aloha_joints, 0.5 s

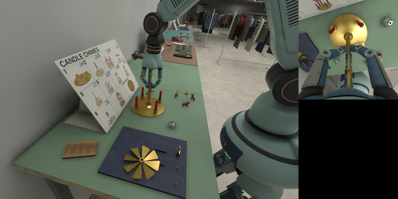R joints 25 19 108 4 46 120, 406 -191 125, 0 0 -100, -84 -54 0, 10, tips 0 -13 146, 13 5 147, -10 8 146. Torso joints 282. Base. Camera 440 390 423, -5 -84 -55, -100 1 8
[0.432, 0.328, 1.892, 0.073, 0.805, 2.094, 0.07, 0.000, -0.013, 0.146, 0.013, 0.005, 0.147, -0.010, 0.008, 0.146, 0.282, 0.000, 0.000, 0.000]

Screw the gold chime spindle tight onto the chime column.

[0.432, 0.334, 1.901, 0.079, 0.782, 2.212, 0.00, 0.000, 0.001, 0.139, -0.008, -0.005, 0.134, 0.006, -0.004, 0.134, 0.282, 0.000, 0.000, 0.000]
